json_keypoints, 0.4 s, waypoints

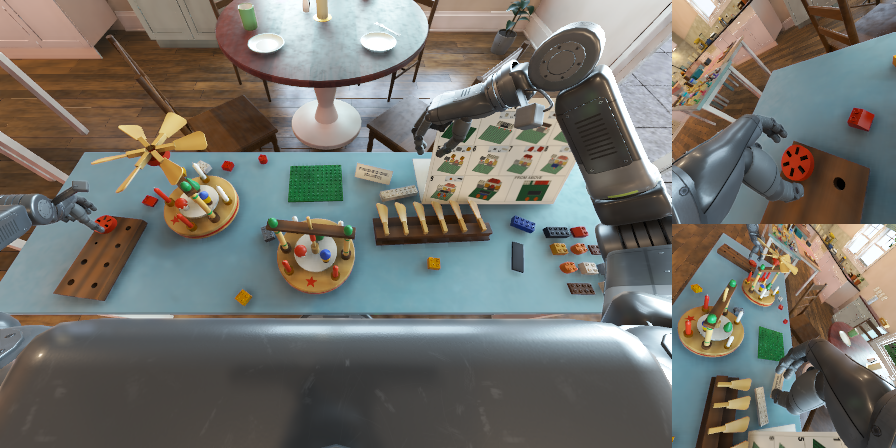R 431 -199 332, 1 0 -100, 42 91 0, 22, tips 15 29 125, 24 65 126, 6 65 125, -10 40 66, -21 39 60. L 406 729 71, 0 0 -100, -73 -68 0, 74, tips 15 -2 124, 24 -91 125, 6 -91 126, -10 -40 66, -21 -39 60. Base. Head 0 62. Camera 57 2 704, 47 0 -89, 0 -100 0
{"right": {"points": [430.0, -198.6, 452.5, 422.2, -217.7, 332.4, 439.7, -179.9, 332.5], "thumb": [14.7, 28.8, 124.7], "index": [24.2, 65.4, 125.7], "middle": [6.3, 65.4, 125.4], "ring": [-9.7, 40.2, 65.9], "little": [-21.3, 39.3, 59.7]}, "left": {"points": [405.8, 729.1, 191.2, 371.8, 697.0, 71.1, 440.7, 761.0, 71.3], "thumb": [14.6, -2.1, 124.5], "index": [23.6, -91.2, 125.3], "middle": [6.1, -91.1, 125.6], "ring": [-9.6, -40.3, 65.6], "little": [-21.5, -38.8, 59.7]}, "base": [0.0, 0.0, 0.000], "head": [0.002, 1.083]}

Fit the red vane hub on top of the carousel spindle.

{"right": {"points": [429.6, -198.4, 452.7, 421.8, -217.4, 332.7, 439.2, -179.9, 332.8], "thumb": [14.7, 28.7, 124.7], "index": [24.2, 64.7, 125.8], "middle": [6.3, 65.5, 125.3], "ring": [-9.8, 40.2, 65.4], "little": [-21.0, 39.3, 59.0]}, "left": {"points": [405.8, 729.5, 188.5, 372.0, 697.6, 68.3, 440.6, 761.7, 68.7], "thumb": [14.6, -2.2, 124.5], "index": [24.1, -91.0, 125.2], "middle": [6.1, -91.3, 125.7], "ring": [-9.7, -39.5, 65.4], "little": [-20.8, -39.5, 58.8]}, "base": [-0.1, 0.0, 0.000]}
